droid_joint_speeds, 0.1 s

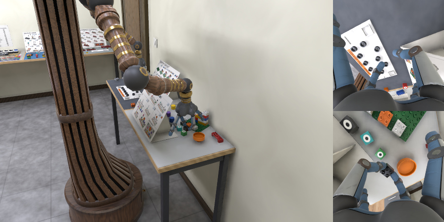R joints 85 52 -122 101 41 -68 114, 512 -375 84, 10 2 -99, 20 -98 1, 24, tips 0 -22 177, 125 0 172, -1 22 177, -129 0 171. L joints 80 75 -131 94 68 -52 -131, 484 551 119, 0 0 -100, 92 38 0, 40, tips 0 30 179, 146 0 157, 0 -30 178, -146 0 157. Torso joints 613. Base. Camera -114 -1546 864, 34 82 -45, 92 -38 0

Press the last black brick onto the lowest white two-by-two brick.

[-0.38, 0.22, -0.04, -0.15, 0.33, 0.26, -1.01, 0.95, 0.000, 0.000, 0.000, -0.020, 0.000, 0.015, 0.000, 0.000, 0.000, 0.014, 0.000, 0.012, 0.00, 0.00, 0.00, 0.00, 0.00, 0.00, 0.00, 0.79, 0.000, 0.000, 0.000, 0.000, 0.000, 0.000, 0.000, 0.000, 0.000, 0.000, 0.000, 0.000, 0.002, 0.000, 0.000, 0.00]
